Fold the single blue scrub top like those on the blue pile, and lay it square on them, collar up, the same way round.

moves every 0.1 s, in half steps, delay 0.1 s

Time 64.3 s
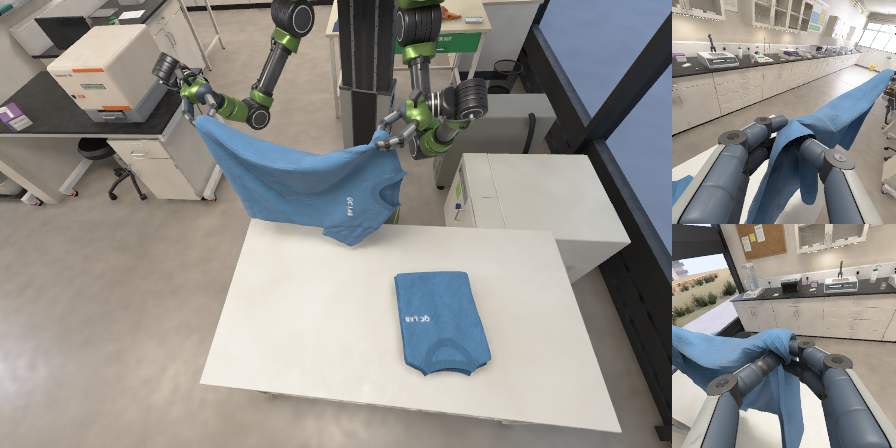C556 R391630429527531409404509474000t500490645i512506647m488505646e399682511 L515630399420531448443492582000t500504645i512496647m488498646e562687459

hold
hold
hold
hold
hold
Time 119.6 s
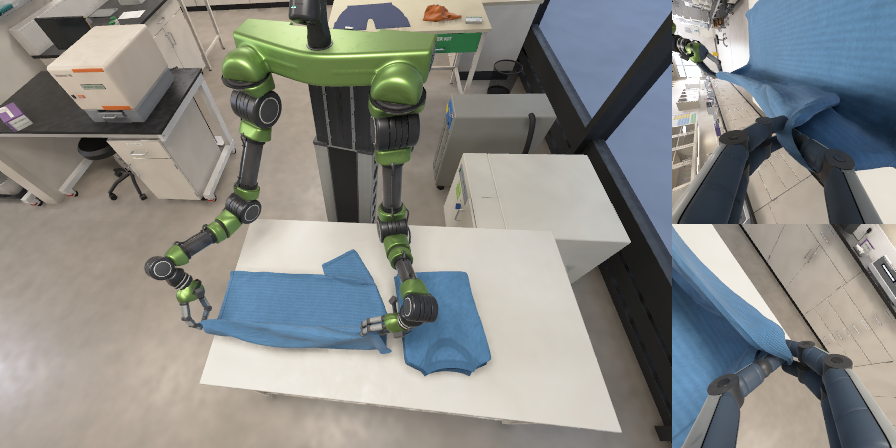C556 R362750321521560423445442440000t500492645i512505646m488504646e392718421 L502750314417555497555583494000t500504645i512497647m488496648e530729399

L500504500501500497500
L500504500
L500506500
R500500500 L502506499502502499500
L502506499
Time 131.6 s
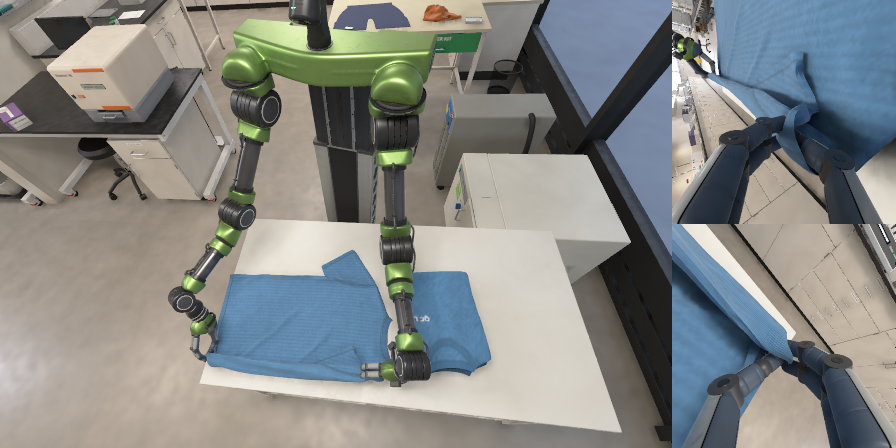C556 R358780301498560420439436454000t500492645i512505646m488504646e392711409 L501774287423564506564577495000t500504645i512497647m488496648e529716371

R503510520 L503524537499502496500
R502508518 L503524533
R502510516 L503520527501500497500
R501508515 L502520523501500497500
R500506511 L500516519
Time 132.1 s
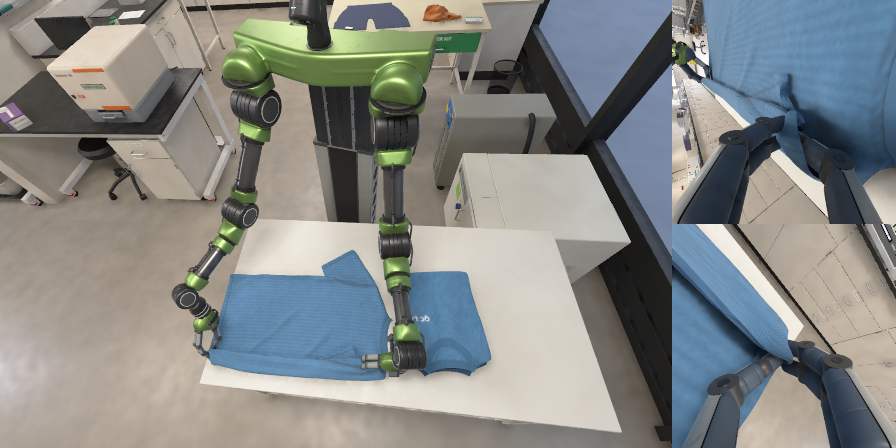C556 R359783305498560420438436454000t500492645i512505646m488504646e393713412 L502779294425566507566575495000t500504645i512497647m488496648e529720378

R501504508 L502514516
L502508512
R502500506
hold
hold
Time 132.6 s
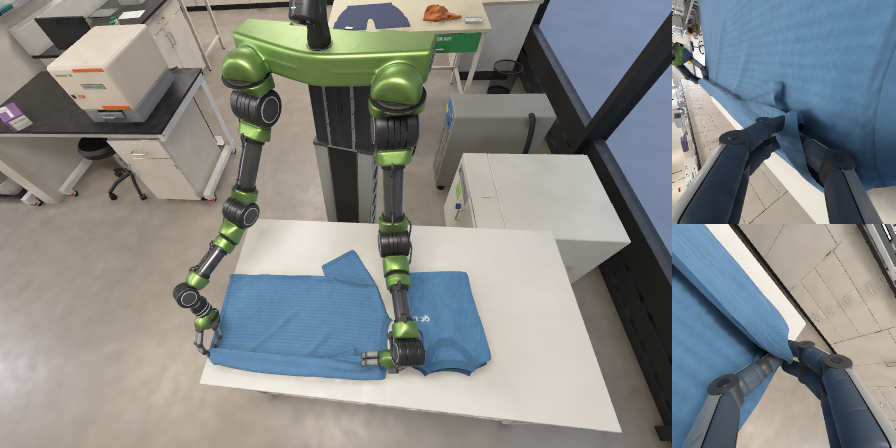C556 R359783306498560420438436454000t500492645i512505646m488504646e393714413 L502782297425566507566575495000t500504645i512497647m488496648e529722380

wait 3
R500500506 L500500506
R502500512 L500502513
R502502516 L502502516
R502500516 L502502518
hold
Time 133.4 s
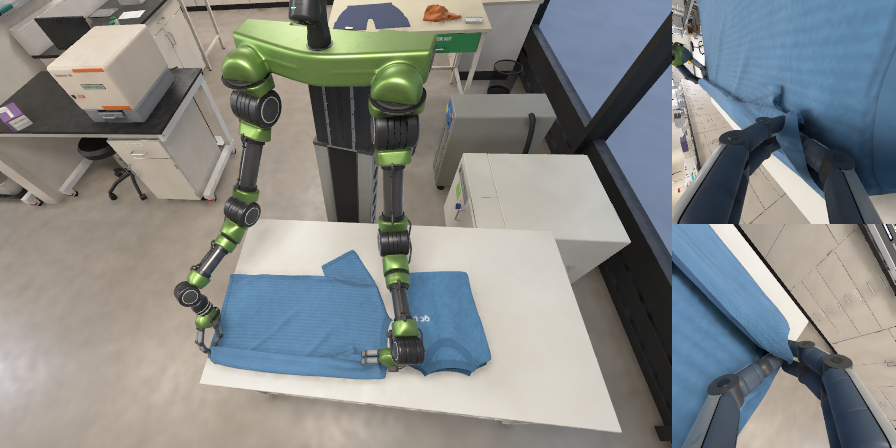C556 R359784308498560420438436454000t500492645i512505646m488504646e394715415 L502782298425566507566575495000t500504645i512497647m488496648e529723382

L501500508
R501500504
hold
hold
hold
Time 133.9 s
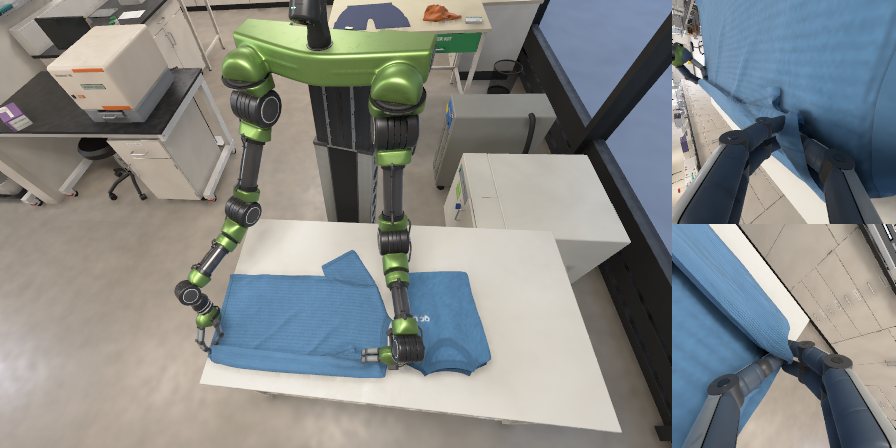C556 R359784309498560420438436454000t500492645i512505646m488504646e394716416 L502783299425566507566575495000t500504645i512497647m488496648e529723383

hold
R501496502t500526484i500479488m500480488 Lt500475483i500522487m500522486
Rt500511493i500493495m500495495 L501496502t500491493i500507494m500507493
R501494502t500493499i500510499m500511499 Lt500511500i500489499m500489498
R501494502t500486501i500516500m500517501 L501494502t500519501i500483500m500484499
R501494502t500484502i500517501m500517502 Lt500521503i500482501m500483501
R501494502t500490501i500511501 L501494502t500512502i500489501m500489501
R501494502t500496501i500503501m500504501 L501494502t500503500i500496500m500496500
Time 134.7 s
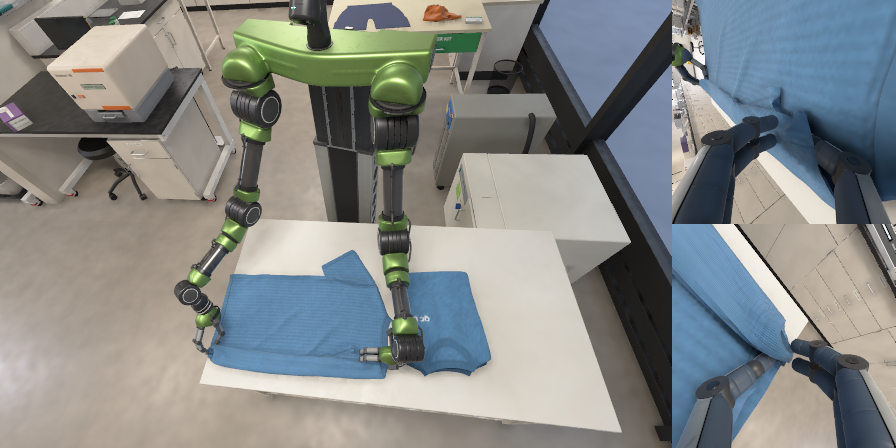C556 R359783309498560420439436454021t500480645i512519646m488518646e394716416 L502782299425566507566575495020t500520645i512482646m488482646e529723383

hold
R501496502m500499500 L501496502
R501494502i500499500 L501496502
hold
hold
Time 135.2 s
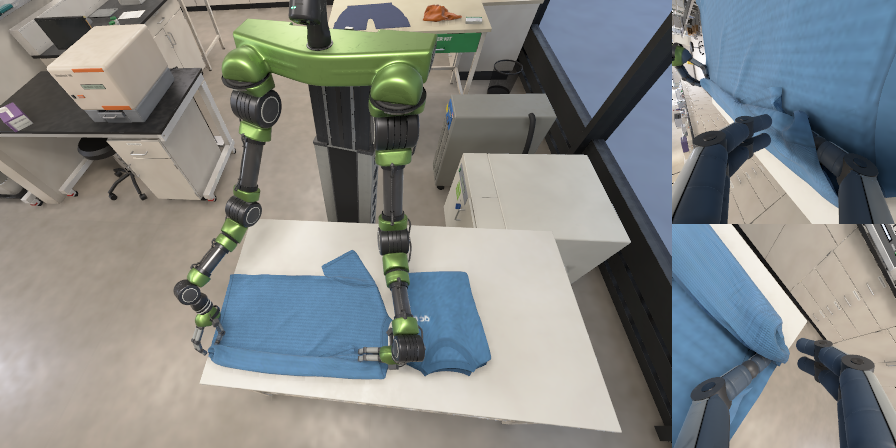C556 R359783309498560420439436454027t500477646i512522647m488522647e394716416 L502781299425566507566575495026t500522645i512479646m488479646e529723383

Rt500501500
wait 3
R496498506 L505498502
R490496508 L511496500
R482494510 L517496500
R477492512 L522496501
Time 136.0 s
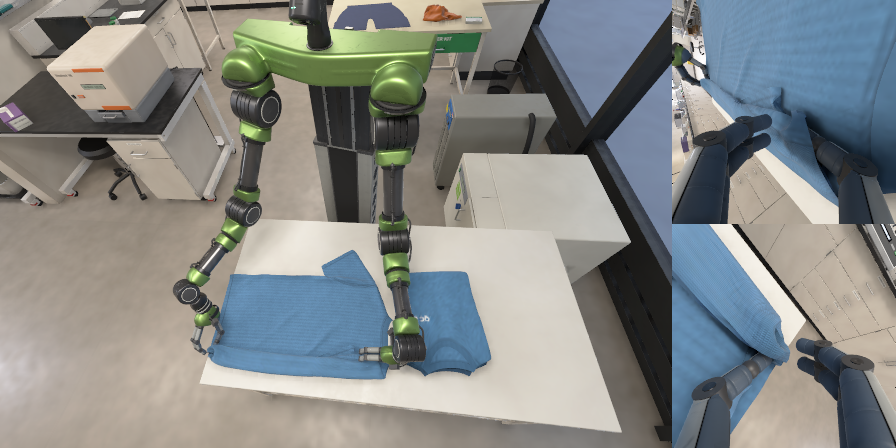C556 R358782309498560420439436454027t500478646i512522647m488522647e394716416 L503781299425566507566575495026t500522645i512479646m488479646e529723383

R473490514 L526494501
R472488516 L528492501
R473484518 L528490501
R473482520 L526488501
R475480519 L526486501
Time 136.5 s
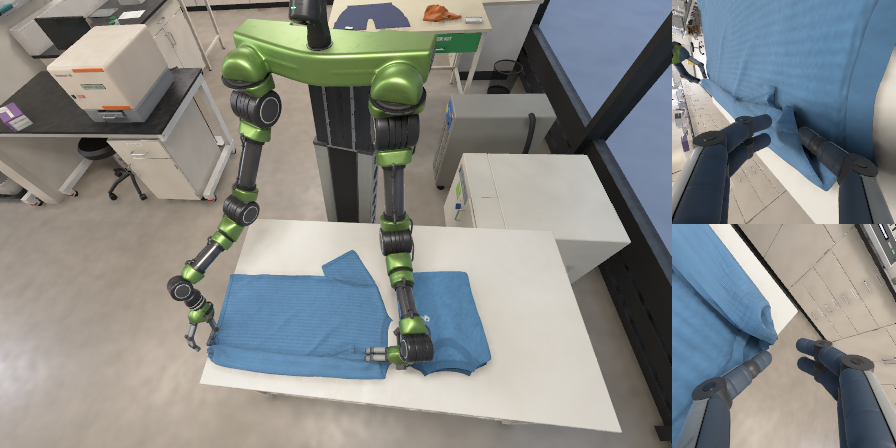C556 R352780312498560420439436454027t500478646i512522647m488522647e392716417 L508780299425566507566575495026t500522645i512479646m488479646e531723383

R478480521 L524482502
R478476521 L524480502
R480476522 L522476503
R482474521 L520476502
R486476520 L516476503
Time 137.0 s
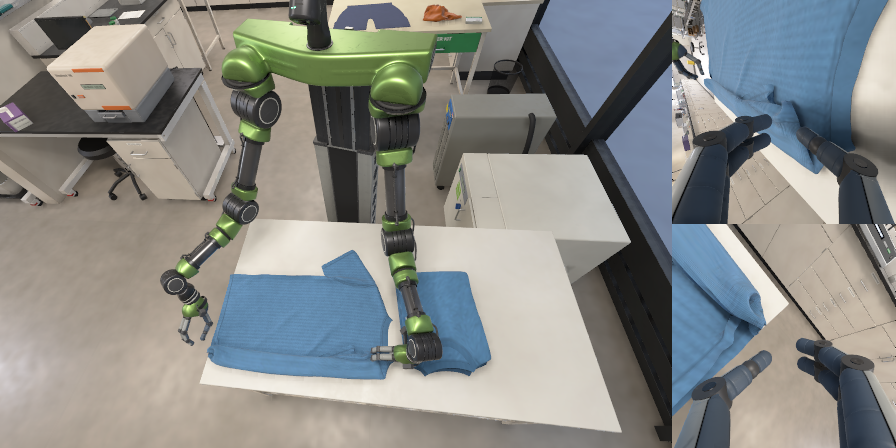C556 R348776316498560420439436454027t500478646i512522647m488522647e391717420 L513776299425566507566575495026t500522645i512479646m488479646e532723383

R489478517 L511480502
R493482515 L510482503
L505488502
hold
hold
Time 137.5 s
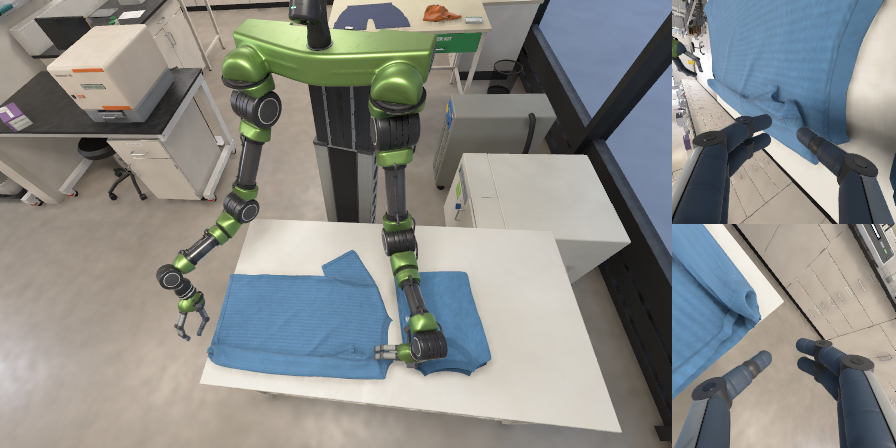C556 R345772319498560420439436454027t500478646i512522647m488522647e391718422 L515773299425566507566575495026t500522645i512479646m488479646e533723383

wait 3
R499494504501504496500t500492500i500507500m500507500 L501498502499500498500t500502500i500498500m500498500
R499490504502508493500t500491500i500508500m500508500 L499496503499500496500
R498486507502512489500 L495496504498500494500
R499484509504516486500 L493496505499500492500
R500482511505518483500 L491496505499500492500
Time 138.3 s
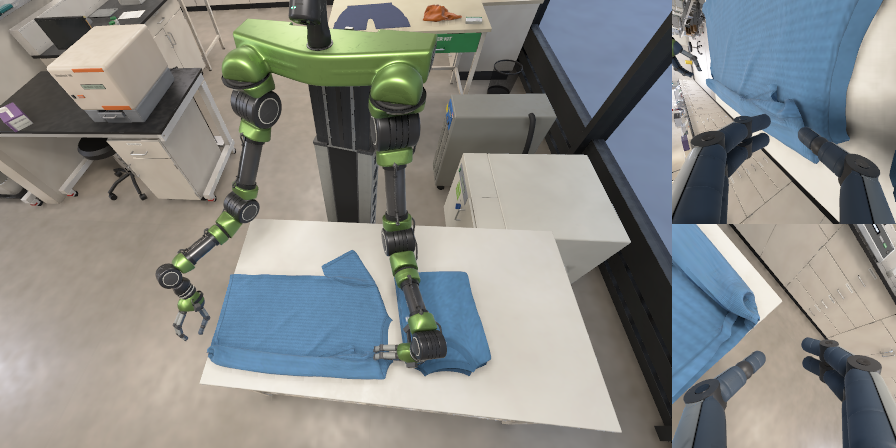C556 R345771319497561421435438456041t500470646i512528647m488528647e391718422 L515772299427568506567574494030t500524645i512477646m488477646e533723383

R498480513507520483500 L491496505499500492500
R499478515508522480500 L492496507499500492500
R500478517507524478500 L490496508499500490500
R501478521509528478500 L490496508498500488500
R500480525511530477500 L487494507498500488500
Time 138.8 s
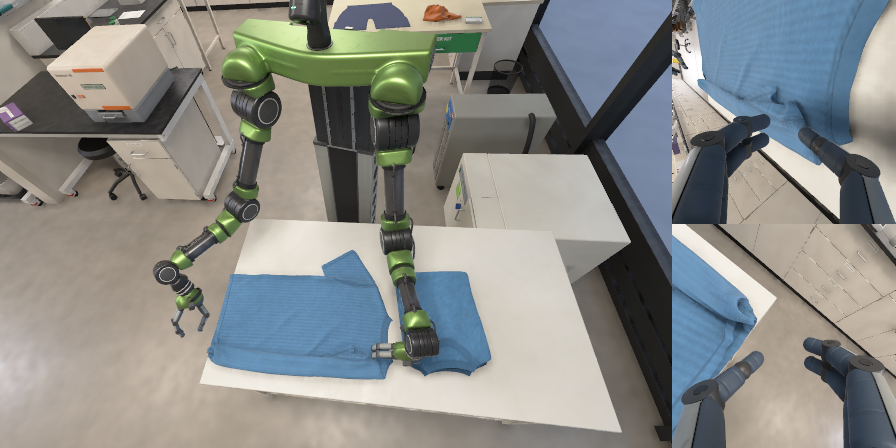C556 R345768322493565424421450464043t500469646i512529647m488530647e391719423 L514772300431572506572569494030t500524645i512477646m488477646e531724384

R502480529514532474500 L487494507500500487500
R504482535516534473500 L486494507499500485500
R506482536516536473500 L486496507499500485500
R508486540518538474500 L486496507498500484500
R508488542518538474500 L484496508499500485500
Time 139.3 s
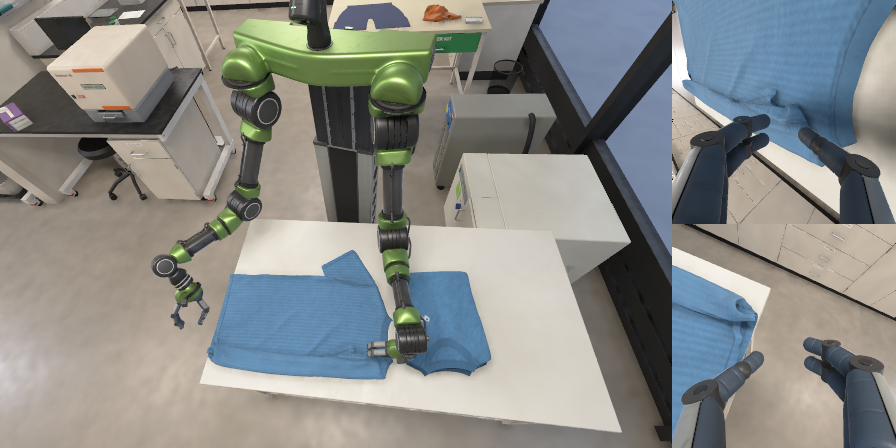C556 R345764328489574433407469480043t500469646i512529647m488530647e392721426 L511771301439579505579562494030t500524645i512477646m488477646e528725386

R510490545518538474500 L484496508499500485500
R512492547519538476500 L484496508499500485500
R515494548522536477500 L486496507497500486500
R517496549522536477500 L486498507498502484500
R517496549522538479500 L486498507498502484500
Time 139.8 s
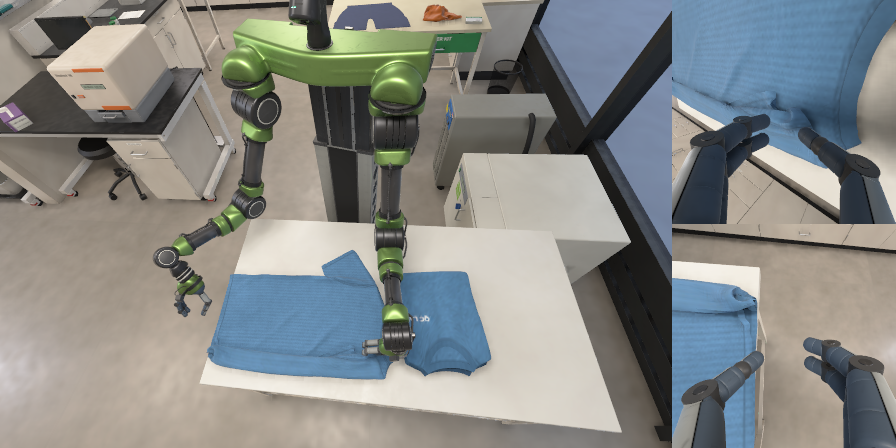C556 R347763337487584448401487504043t500469646i512529647m488530647e395723430 L508771303448585504585553493030t500524645i512477646m488477646e526725387

R520498550522538479500 L484498508499500485500
R522498550522538479500 L484496508499500485500
R524498551520538480500 L484498508499500485500
R524500551521540482500 L484498508498500484500
R524500551522542484500 L484498508497500486500
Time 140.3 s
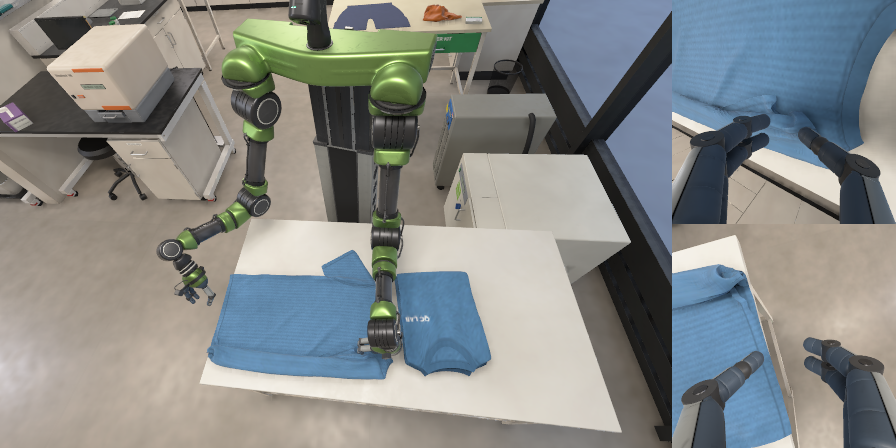C556 R351762348489593466405499530043t500469646i512529647m488530647e399726435 L505771304458590504590543492030t500524645i512477646m488477646e523725388

R524502549522542484500 L484498510497500486500
R523504547518542485500 L484498510499500485500
R523506547519542487500 L484500508498500484500
R522506545517544488500 L484500508499500485500
R524508543516544490500 L484502508499500485500
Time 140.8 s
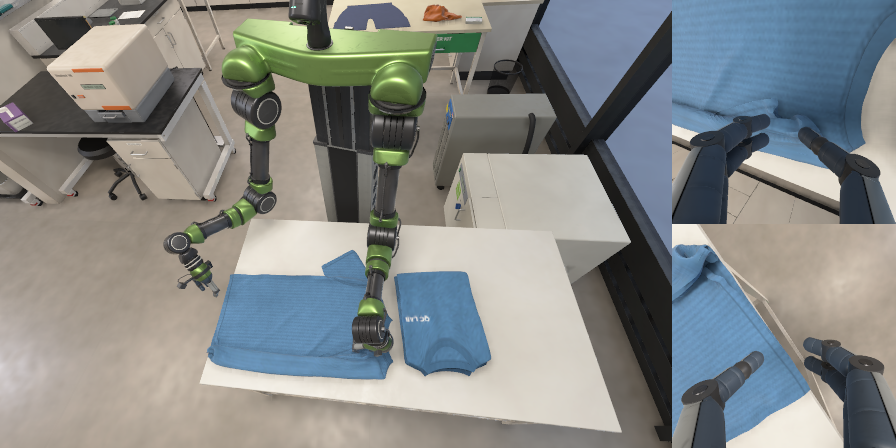C556 R356763358492598483418503558043t500469646i512529647m488530647e403728440 L501771305468595503594532492030t500524645i512477646m488477646e520726389

R523508541514546491500 L484502508499500485500
R522510539512546492500 L484504508498500484500
R522510537512546492500 L484506508499502485500
R520510538510548492500 L484508508499502485500
R519510536508548493500 L484508508497500486500
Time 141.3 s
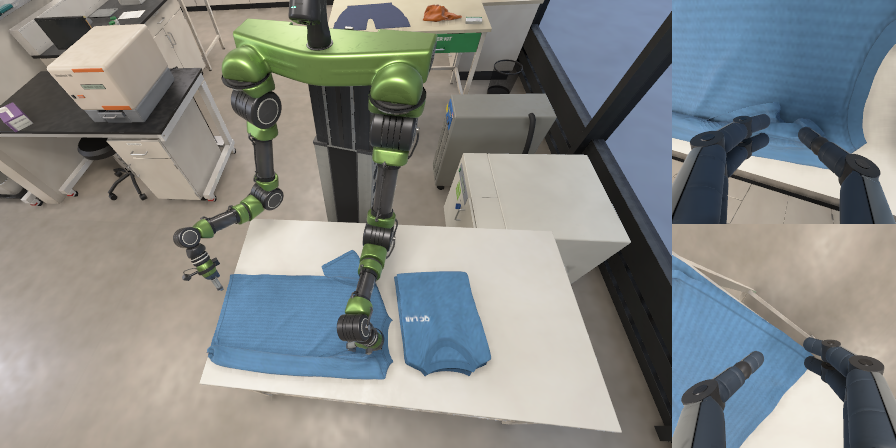C556 R361765367496600496442501581043t500469646i512529647m488530647e409730446 L498772307479598502597521491030t500524645i512477646m488477646e517725389

R518510534507548495500 L484508508497500484500
R517510530505546496500 L484510508497500486500
R516508528503544497500 L484510508499500485500
R513506525501540497500 L486510507500500487500
R512506523502538499500 L486508507500500487500
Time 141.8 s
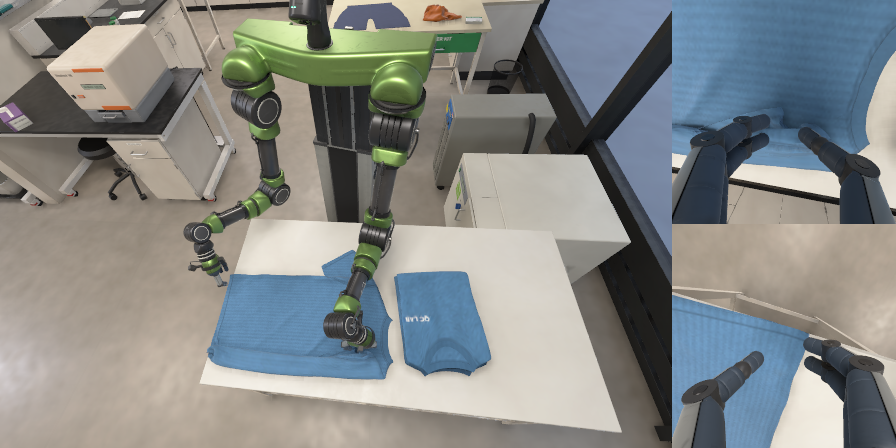C556 R364768373500600502473498596043t500469646i512529647m488530647e416732453 L495774308489599501599511491030t500524645i512477646m488477646e514725390

R509506520500534500500 L487508507499500490500
R509504518498532501500 L489508506499500492500
R506502517498528501500 L491508505499500492500
R505502515498524501500 L493506505499500492500
R505502513498520501500 L493506505
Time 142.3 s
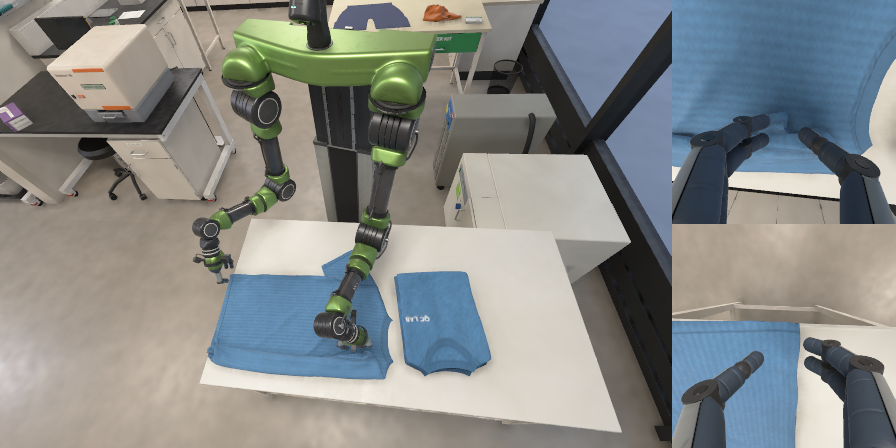C556 R366769377501600501498499600043t500469646i512529647m488530647e421733458 L492776309497600500600503491030t500524645i512477646m488477646e512725389

R503502509498516501500 L493504505499500496500
R502500506498512501500 L495502504499500498500
L499500503499500498500
hold
hold
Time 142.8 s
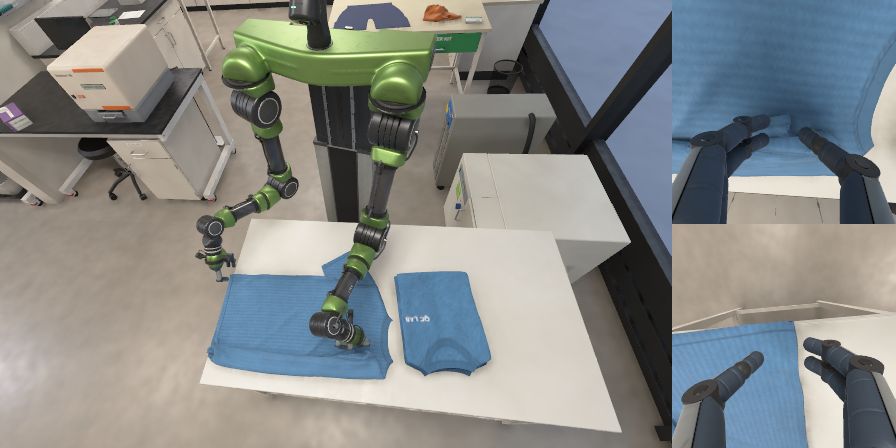C556 R367770379501600500509500600043t500469646i512529647m488530647e423733461 L491777309500600500600500491030t500524645i512477646m488477646e510724389

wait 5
L501504502
L501510502
L501518504
L499522504
L499524504
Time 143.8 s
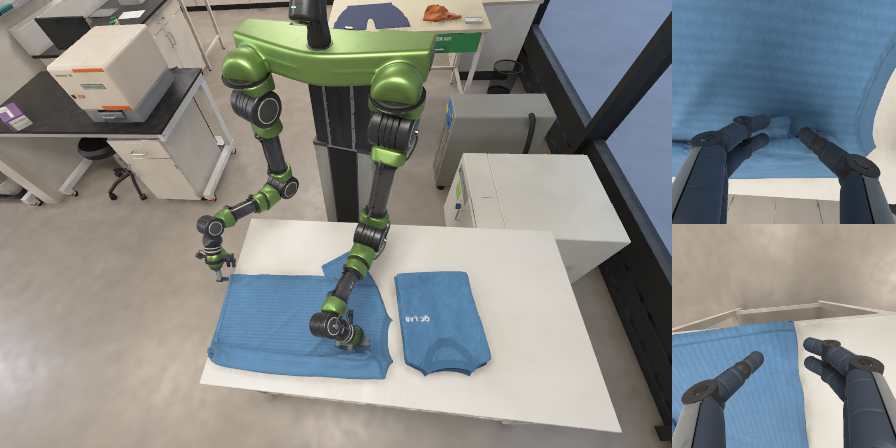C556 R367770379500600500509500600043t500469646i512529647m488530647e423733461 L491779309500600500600499491030t500524645i512477646m488477646e510724389

L499524504
L499520503501498502500
L499518503
L501510502
hold
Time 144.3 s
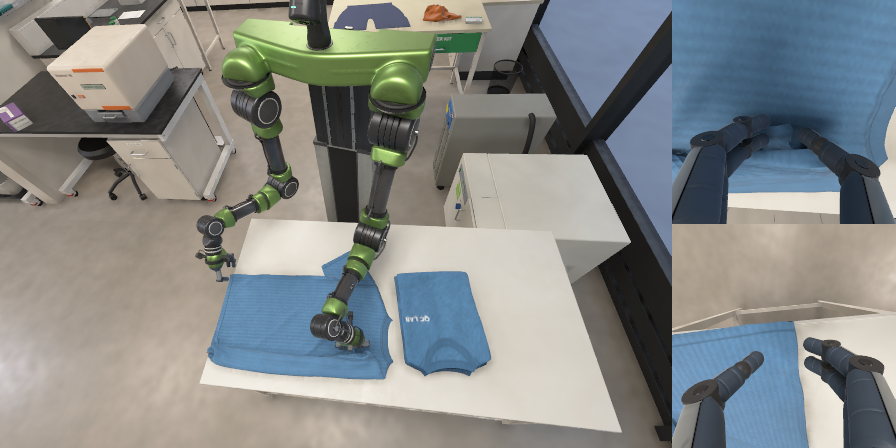C556 R367770379500600500509500600043t500469646i512529647m488530647e423733461 L490784310500600500600500491030t500524645i512477646m488477646e510724389

hold
hold
Lt500497500i500504500m500503500
Lt500496500i500505500m500504500
hold
Lt500496500i500505500m500504500
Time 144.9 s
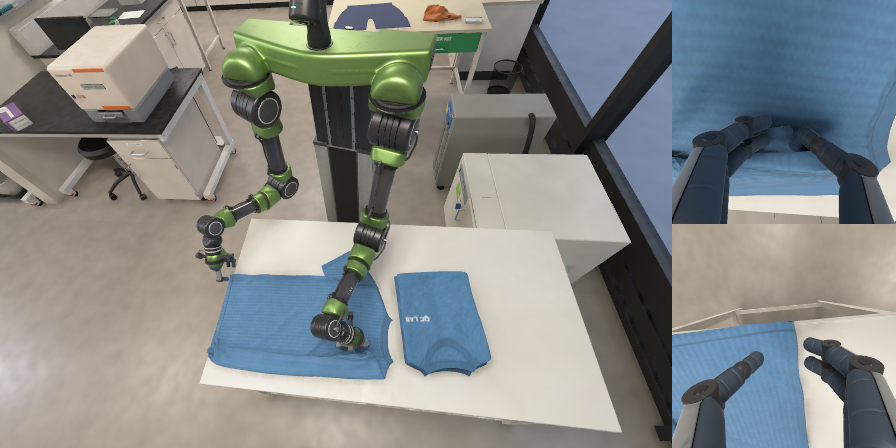C556 R367770379500600500509500600043t500469646i512529647m488530647e423733461 L490784310500600500600500492026t500522645i512479646m488479646e510724389

Lt500496500i500505500m500504500
Lt500496500i500505500m500504500
Lt500496500i500505500m500504500
Lt500496500i500505500m500504500
Lt500496500i500505500m500504500
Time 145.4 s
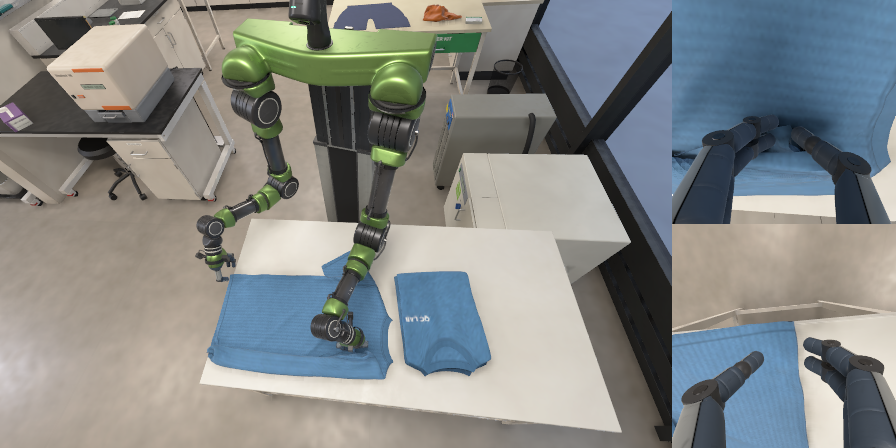C556 R367770379500600500509500600043t500469646i512529647m488530647e423733461 L490784310500600500600500492014t500516645i512486647m488484646e510724389

Lt500496500i500505500m500504500
Lt500496500i500505500m500504500
Lt500496500i500505500m500504500
Lt500496500i500505500m500504500
Lt500496500i500505500m500504500
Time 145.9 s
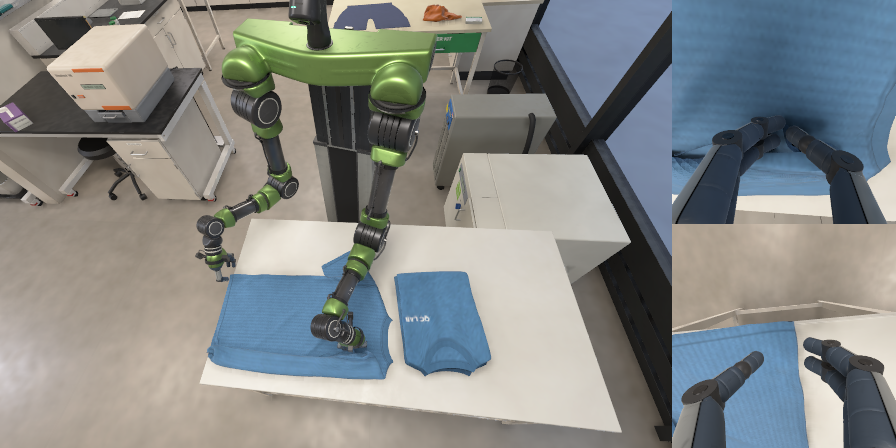C556 R367770379500600500509500600043t500469646i512529647m488530647e423733461 L490784310500600500600500492001t500510645i512493647m488490646e510724389

Lt500496500i500505500m500504500
Lt500496500m500505500
Lt500495500m500505500
Lt500494500m500506500
Lt500493497i500506497m500506497
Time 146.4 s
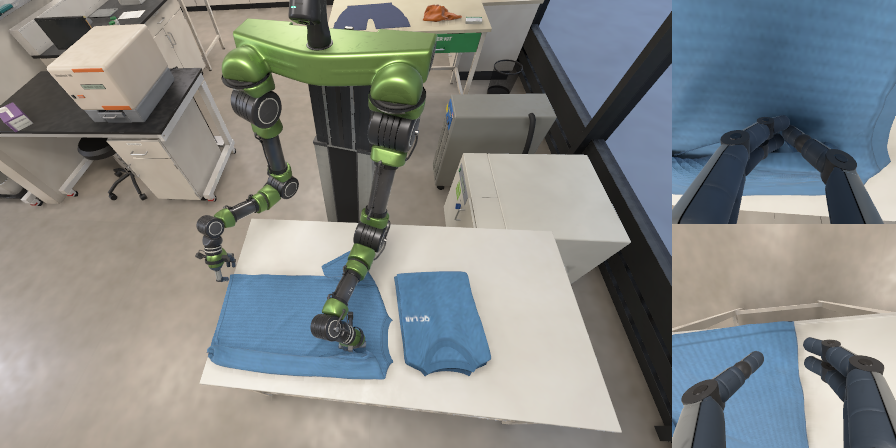C556 R367770379500600500509500600043t500469646i512529647m488530647e423733461 L490784310500600500600500492000t500507646i512497648m488494648e510724389

Lt500481489i500515492m500516492
Lt500471481i500523486m500525486
Lt500469478i500525485m500528484
Lt500470479i500523486m500527485
Lt500471480
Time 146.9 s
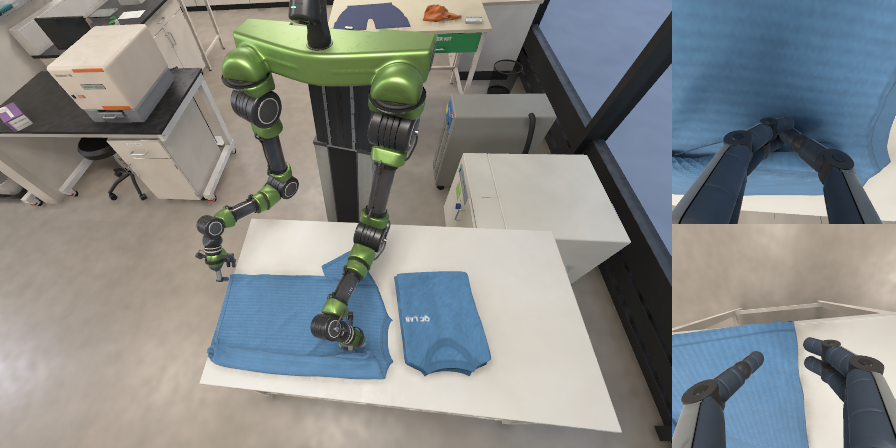C556 R367770379500600500509500600043t500469646i512529647m488530647e423733461 L490784310500600500600500492000t500503645i512502645m488495647e510724389

Li500520487
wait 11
L501496504
L500492506
L501486508
L499482509
L500480511
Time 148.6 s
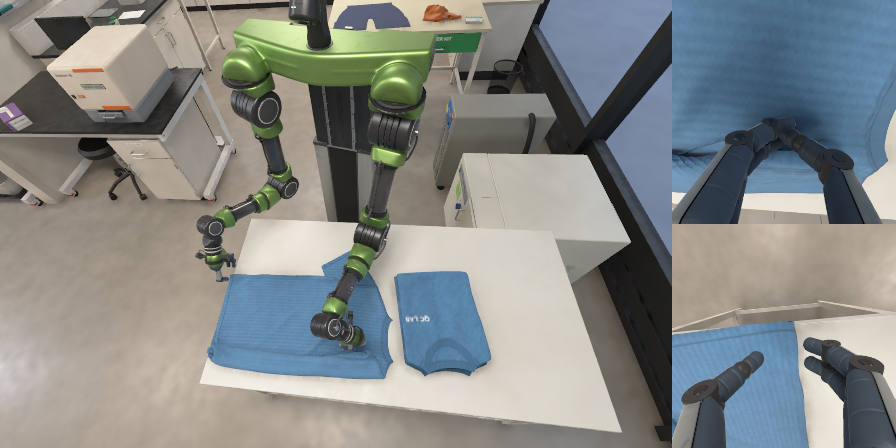C556 R367770379500600500509500600043t500469646i512529647m488530647e423733461 L490783310500600500600500492000t500503644i512503645m488495647e511725390

L500480511500502500500
L499480509
L501484508
hold
L501494504
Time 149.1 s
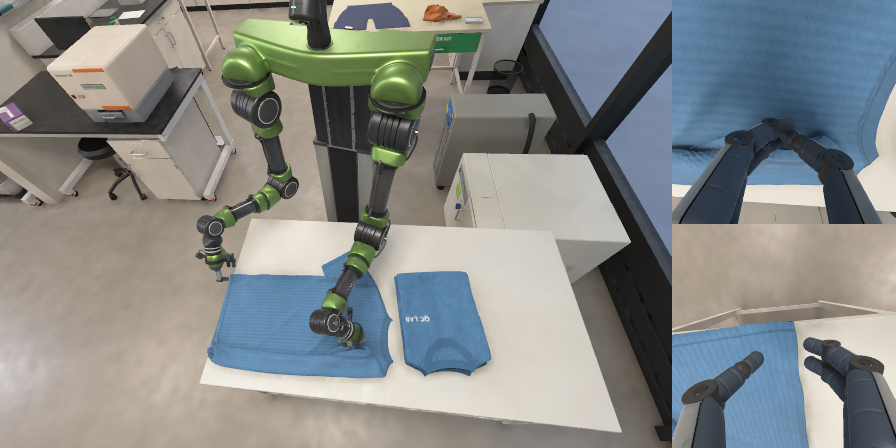C556 R367770379500600500509500600043t500469646i512529647m488530647e423733461 L490779312500600500600500491000t500503644i512503645m488495647e511725391

hold
hold
hold
L501500502
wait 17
L499498509
L497496516
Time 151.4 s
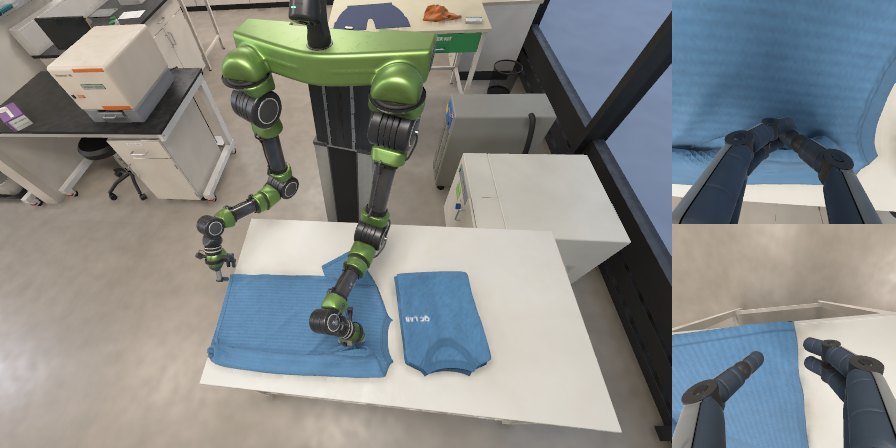C556 R367770379500600500509500600043t500469646i512529647m488530647e423733461 L490779312500600500600500491000t500503644i512503645m488495647e511725392

L494496525
L494496532
L494498536
L491496535499498498500
L492498532
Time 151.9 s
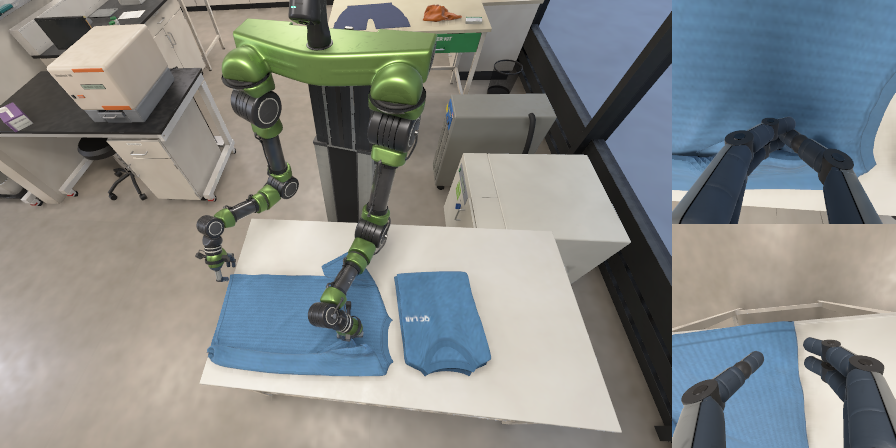C556 R367770379500600500509500600043t500469646i512529647m488530647e423733461 L489779318500600500600500491000t500503644i512503645m488495647e512727395

L492496526
L498498518
hold
hold
hold
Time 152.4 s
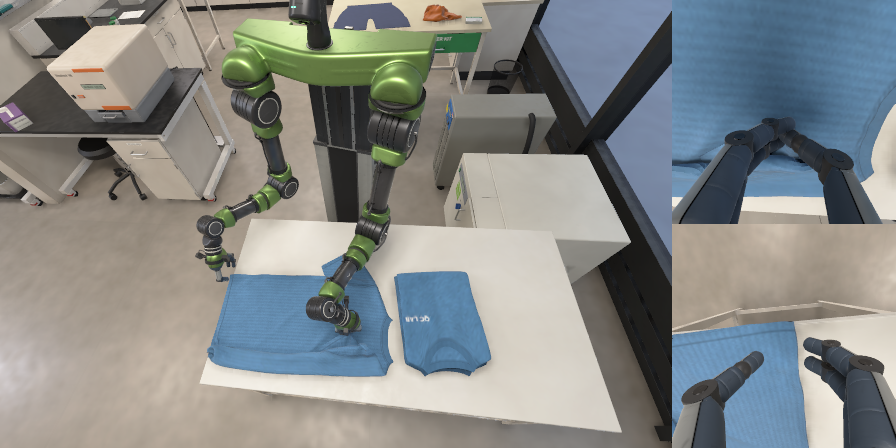C556 R367770379500600500509500600043t500469646i512529647m488530647e423733461 L487778322501600500600499492000t500503644i512503645m488495647e512728398

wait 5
L499498509
L495500517
L491500529501500502500
L489502534
L490504538501502502500
L492508537
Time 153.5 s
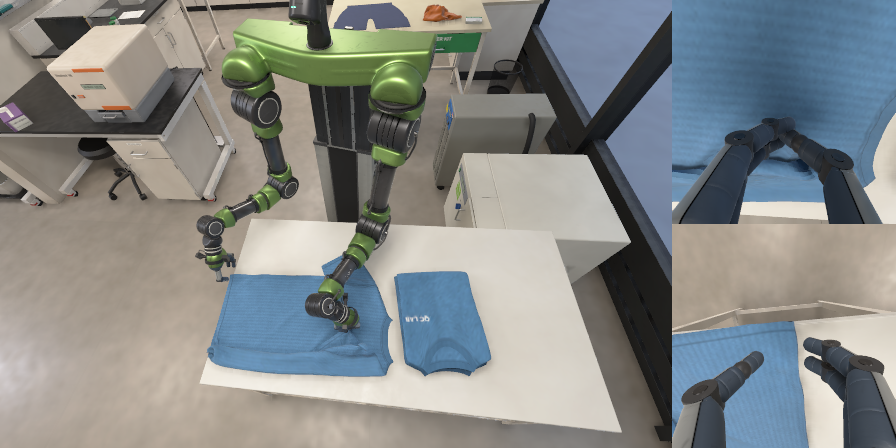C556 R367770379500600500509500600043t500469646i512529647m488530647e423733461 L486778325500600500600500492000t500503644i512503645m488495647e513729401

L494506525
hold
hold
hold
hold
hold
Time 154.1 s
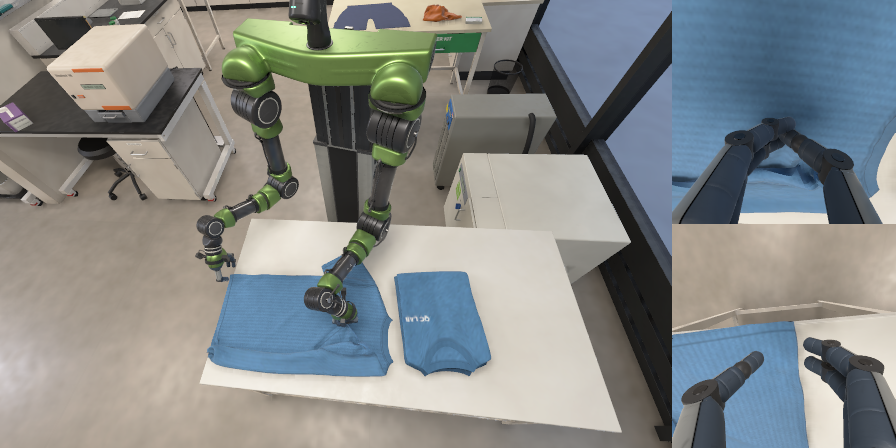C556 R367770379500600500509500600043t500469646i512529647m488530647e423733461 L485780330500600500600500491000t500503644i512503645m488495647e514730404

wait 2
L500500506496500501500
L499502509494500502500
L498502513491500503500
L499502515489500504500
L498504520487500505500
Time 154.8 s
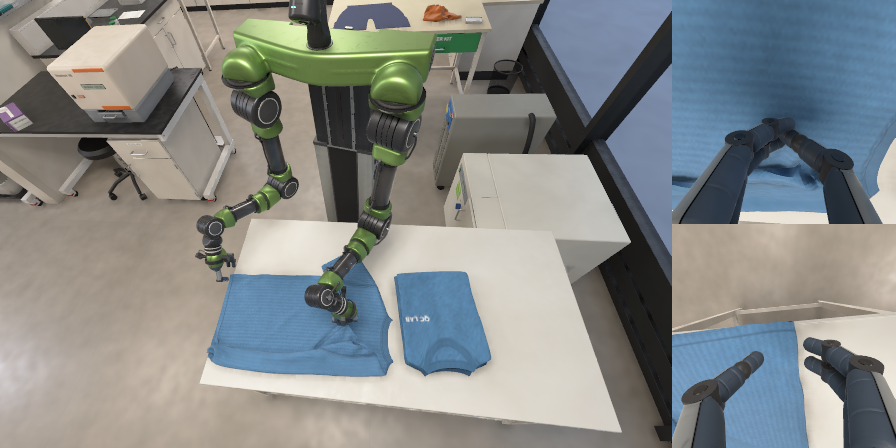C556 R367770379500600500509500600043t500469646i512529647m488530647e423733461 L484780331499600497600501491000t500503644i512503645m488495647e515730406

L497506522485500505500
L497506522485500505500
L497506522485500505500
L497506522485500505500
L495504523483500506500
